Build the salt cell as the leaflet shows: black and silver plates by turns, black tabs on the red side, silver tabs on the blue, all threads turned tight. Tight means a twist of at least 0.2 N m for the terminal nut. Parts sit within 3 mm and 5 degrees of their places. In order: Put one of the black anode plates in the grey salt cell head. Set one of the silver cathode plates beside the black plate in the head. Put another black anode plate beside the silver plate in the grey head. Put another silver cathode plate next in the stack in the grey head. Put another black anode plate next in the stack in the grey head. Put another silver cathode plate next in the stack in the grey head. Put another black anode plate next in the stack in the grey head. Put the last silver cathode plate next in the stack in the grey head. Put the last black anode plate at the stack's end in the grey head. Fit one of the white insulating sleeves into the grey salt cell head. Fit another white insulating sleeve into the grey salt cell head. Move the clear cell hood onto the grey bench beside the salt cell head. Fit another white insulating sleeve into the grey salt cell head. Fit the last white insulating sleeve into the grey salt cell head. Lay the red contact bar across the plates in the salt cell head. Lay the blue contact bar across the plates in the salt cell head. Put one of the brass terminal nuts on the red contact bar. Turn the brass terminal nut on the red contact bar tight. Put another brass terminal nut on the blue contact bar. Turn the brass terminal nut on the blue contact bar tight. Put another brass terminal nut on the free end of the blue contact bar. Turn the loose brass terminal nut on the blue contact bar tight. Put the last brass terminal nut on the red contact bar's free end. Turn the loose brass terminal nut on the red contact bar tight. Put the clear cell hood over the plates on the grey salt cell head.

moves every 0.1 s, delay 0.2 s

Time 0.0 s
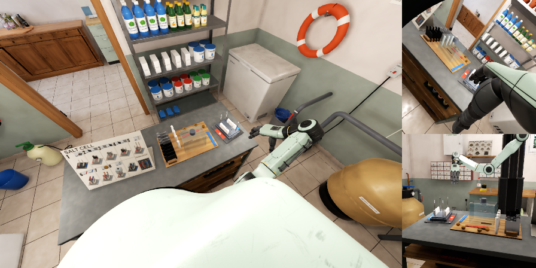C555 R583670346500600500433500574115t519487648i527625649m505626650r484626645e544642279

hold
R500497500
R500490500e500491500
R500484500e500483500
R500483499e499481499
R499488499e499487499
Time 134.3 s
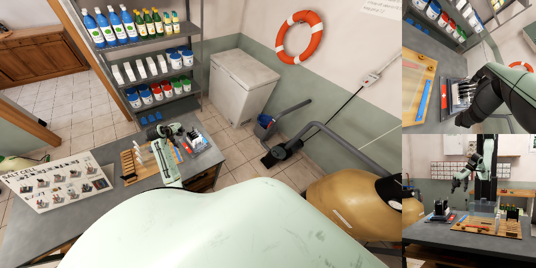C555 R458686364532595500502499600064t519499649i520612650m508552590r486548579e476665262

R473501483500483499500
R474501483499482500500
R473501483499482500500
R473501482500482500500
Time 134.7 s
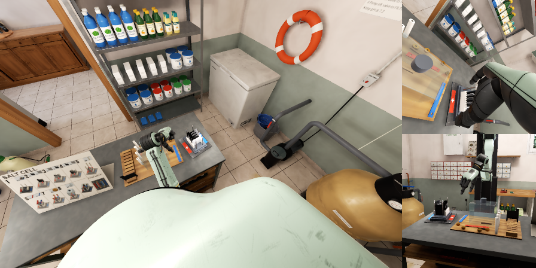C555 R446686356532594509475500597064t519499649i520612650m508552590r486548579e478667255

R474501482500482500500
R474501482500482500500
R473501483500482500500
R473501483500482500500
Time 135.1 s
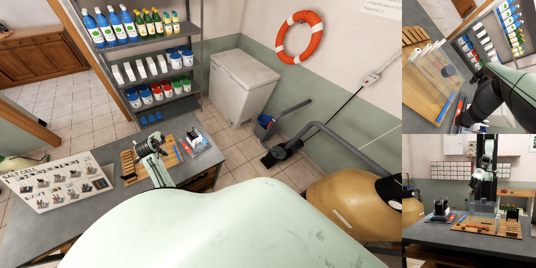C555 R434686349530594518449500586064t519499649i520612650m508552590r486548579e479668250

R474501483500483500500
R474501483500483500500
R474501483500482500500
R475501483500482500500
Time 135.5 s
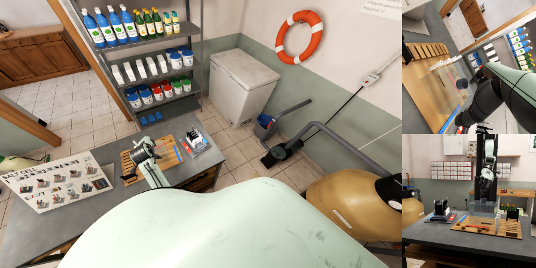C555 R422687341525593526428500569064t519499649i520612650m508552590r486548579e480668247

R474501483500482500500
R474501483500482500500
R474501483500482500500
R475501483500482500500
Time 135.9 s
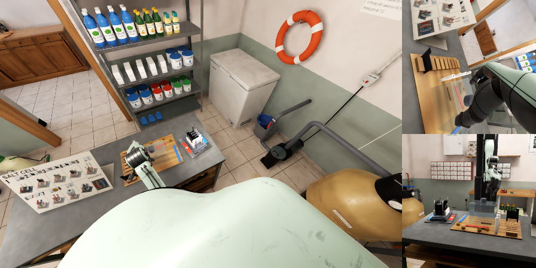C555 R410687334517593533411500546064t519499649i520612650m508552590r486548579e480669247

R475501483501482501500
R474500484501482501500
R474500484500482500500
R474501484500482500500
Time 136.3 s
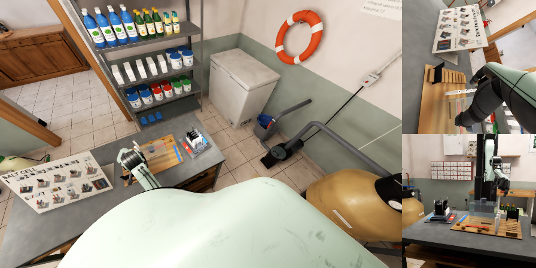C555 R399687327509592538403500523064t519499649i520612650m508552590r486548579e479668247

R475504484500482501500
R476508484500482501500
R478513486500482500500
R482519489500483500500
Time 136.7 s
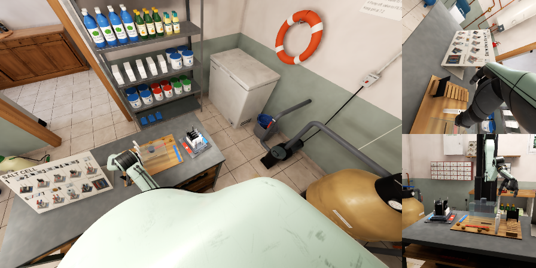C555 R386689319497592539400500492064t519499649i520612650m508552590r486548579e475668249

R487525492500483501500
R492529495501482501500
R497528498501483501500
R500517500500490501500
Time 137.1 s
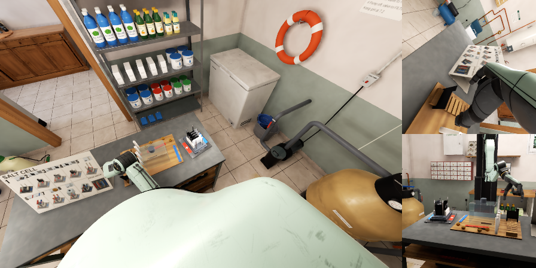C555 R380698315488592538405501468064t519499649i520612650m508552590r486548579e474667250

hold
hold
hold
R500509499t501503500i500497500
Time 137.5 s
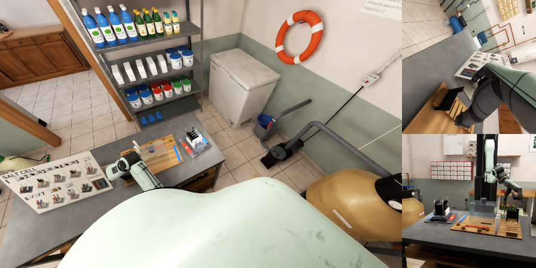C555 R379704315482591537410500457064t519499649i520612650m508552590r486548579e474667251

R500519500m500500499
R501522500t501504501i500495501m500500497r500500497
R501521500t500501500i499500500m500500501r500500501
R500519500i500501500m500500501r500500501
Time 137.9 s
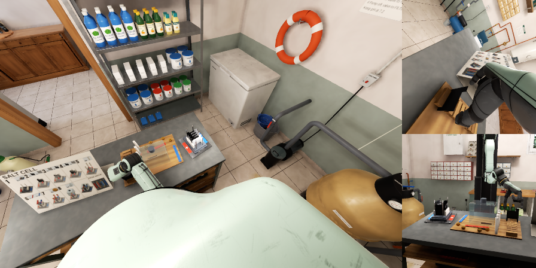C555 R379710315482591537410500457059t520502649i520609650m508552588r486548579e474667251

R500515500
R500508499
hold
R501500500
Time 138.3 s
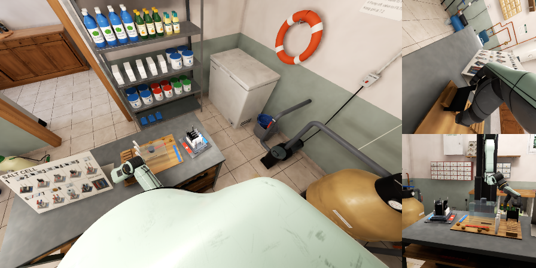C555 R379717315482591537410500457059t520503649i520610650m508552589r486548580e475668250

Rt500501500i500499500
R500500500t500504500i500496500
hold
Rt500504500i500496500
